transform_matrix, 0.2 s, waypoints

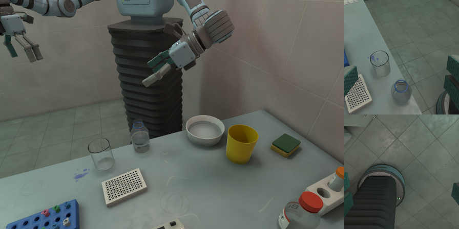R 552 -212 323, 0 0 -100, 0 -100 0, 120. L 502 302 315, 29 -78 -56, -94 -35 0, 107. Camera 950 590 533, -74 -36 -57, -42 91 -3
right matrix: 1.000 0.000 0.000 0.552 0.000 -1.000 0.000 -0.212 0.000 0.000 -1.000 0.323; gripper: 0.120
left matrix: 0.193 -0.938 0.287 0.502 -0.526 -0.346 -0.777 0.302 0.829 -0.001 -0.560 0.315; gripper: 0.107

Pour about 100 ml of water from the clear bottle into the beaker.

right matrix: 1.000 0.000 0.000 0.553 0.000 -1.000 0.000 -0.212 0.000 0.000 -1.000 0.298
left matrix: 0.184 -0.939 0.291 0.503 -0.528 -0.344 -0.776 0.302 0.829 -0.011 -0.560 0.290
